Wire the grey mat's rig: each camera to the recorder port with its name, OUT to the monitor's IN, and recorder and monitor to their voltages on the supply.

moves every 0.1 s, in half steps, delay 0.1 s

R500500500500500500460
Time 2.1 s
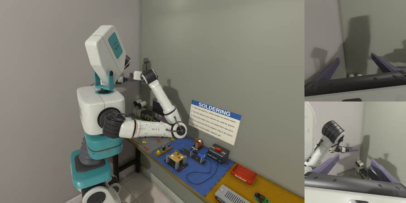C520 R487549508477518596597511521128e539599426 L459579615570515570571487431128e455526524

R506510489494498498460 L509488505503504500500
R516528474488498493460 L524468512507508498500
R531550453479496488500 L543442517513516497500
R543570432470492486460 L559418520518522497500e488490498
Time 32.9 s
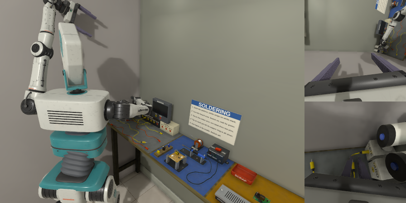C520 R456674620472581552588500547021e496609513 L400475551566545560489585449128e351514481

R512510476498478499500
R514508480498480499500
R513506484498484499500
R506500489498488499500
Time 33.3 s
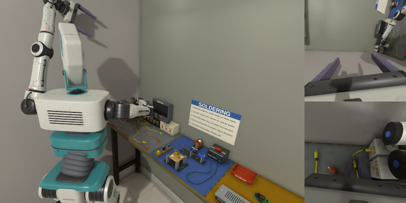C520 R457675616464581547579500561021e499611512 L401475551566545560489585449128e351514481

R503500493
hold
hold
hold
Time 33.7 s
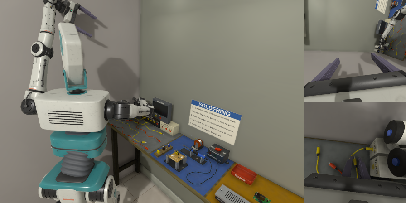C520 R458675615462581545576500565021e499611511 L401475551566545560489585449128e351514481

R505502494500496500500
R508502491500492500500
R508504491
R505504494
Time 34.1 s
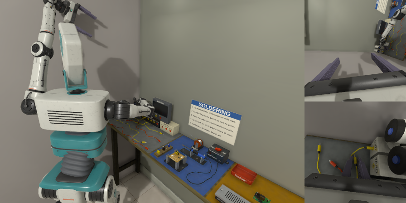C520 R459675613461581544574500567021e500611511 L401475551566545560489585449128e351514481

R503504497498498499500
hold
hold
R501504498500500500479
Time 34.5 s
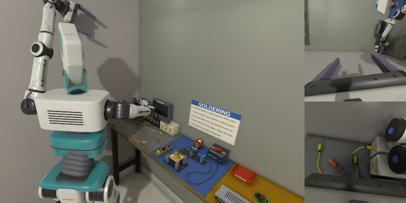C520 R460675613460581543573500568021e500611511 L400475551566545560489585449128e351514481

hold
hold
hold
hold
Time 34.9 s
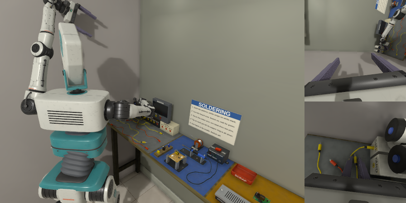C520 R459675613460581543573500568015e501611511 L400475551566545560489585449128e351514481

hold
hold
hold
R504490501498506499500
R504476501496516502500
